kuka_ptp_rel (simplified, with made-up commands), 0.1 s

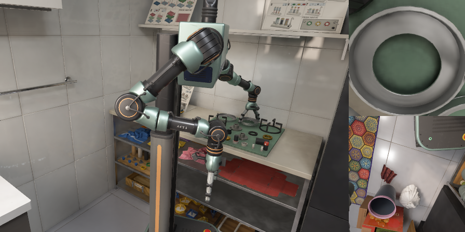R joints -52 19 135 12 -81 -76, 153 -275 868, 0 0 -100, 0 100 0, 126, tips 0 -75 146, 12 74 147, -12 74 147. L joints 6 52 41 58 -67 -8, 323 693 819, 0 0 -100, -85 -53 0, 126, tips 0 78 144, 12 -77 145, -12 -77 145. Torso joints 837. Base. Camera 197 -1093 1446, -23 91 -34, 97 26 5

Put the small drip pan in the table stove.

R: PTP_REL {A1 0.07, A2 -0.05, A3 -0.02, A4 -0.01, A5 -0.07, A6 -0.04}
L: PTP_REL {A1 -3.66, A2 3.05, A3 4.84, A4 3.22, A5 -0.83, A6 2.96}
L: GRIP(123.1)
